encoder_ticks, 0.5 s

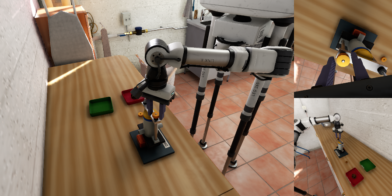R joints -49 113 83 92 67 96 -59, 757 -9 1139, 0 0 -100, 22 -98 0, 34. Torso joints 688. Base. Camera 1114 306 1561, -57 -57 -60, -70 72 -2
1496,3334,2993,3091,2806,3136,1382,34,688,0,0,2048

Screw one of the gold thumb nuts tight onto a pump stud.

1495,3336,2995,3092,2805,3133,633,34,687,0,0,2048
